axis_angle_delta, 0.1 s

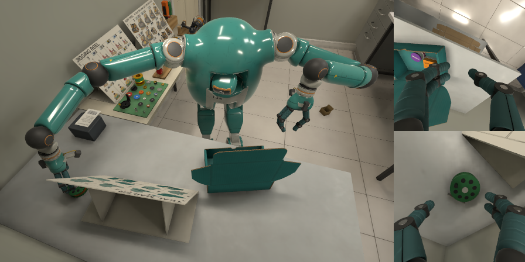R 500 -672 862, 7 -12 -99, 88 47 1, 96, tips 0 -57 146, 12 56 147, -12 57 147. L 381 213 956, 21 -13 -97, 2 99 -13, 34, tips 0 26 145, 12 -25 147, -12 -25 146. Base. Camera 894 -148 1580, -64 -1 -77, 4 100 -4

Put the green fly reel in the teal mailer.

right position: 0.6 0.6 -2.9; rotation: 0.00 0.00 1.00 1.0; gripper: 9.1; thumb: 0.0 0.2 0.0; index: 0.0 -0.4 0.0; middle: 0.0 -0.4 0.0
left position: 0.0 0.0 0.0; gripper: 3.4; thumb: 0.0 0.0 0.0; index: 0.0 0.0 0.0; middle: 0.0 -0.1 0.0
base: 0.0 0.0 0.0
